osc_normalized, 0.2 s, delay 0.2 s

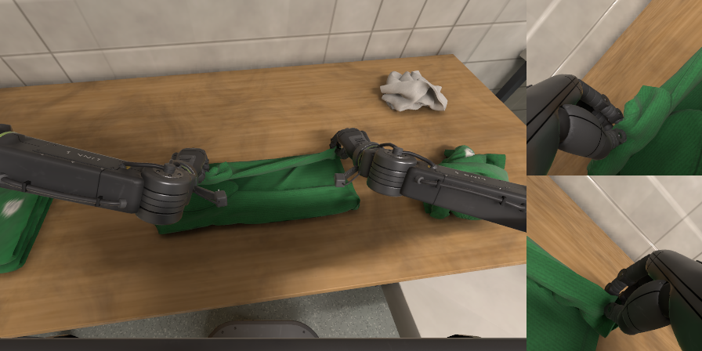R 540 -186 844, 39 5 -92, 90 18 39, 0, tips 12 41 101, 21 48 106, 3 49 106, -10 42 102, -23 43 92. L 447 135 872, 24 3 -97, -97 1 -24, 0, tips 12 -39 102, 19 -49 106, 4 -48 105, -10 -41 102, -24 -43 92. Base. Head 0 55. Camera 125 0 1334, 57 0 -82, 0 -100 0

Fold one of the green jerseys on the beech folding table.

[-0.014, -0.002, -0.022, 0.008, -0.009, -0.008, 1.00, 0.000, 0.000, 0.000, 0.000, 0.000, 0.000, 0.000, 0.000, 0.000, 0.000, 0.000, 0.000, 0.000, 0.000, 0.000, -0.027, -0.003, -0.065, 0.000, -0.001, -0.006, 1.00, 0.000, 0.000, 0.000, 0.000, 0.000, 0.000, 0.000, 0.000, 0.000, 0.000, 0.000, 0.000, 0.000, 0.000, 0.000, 0.000, 0.000, 0.000, 0.000, 0.000]
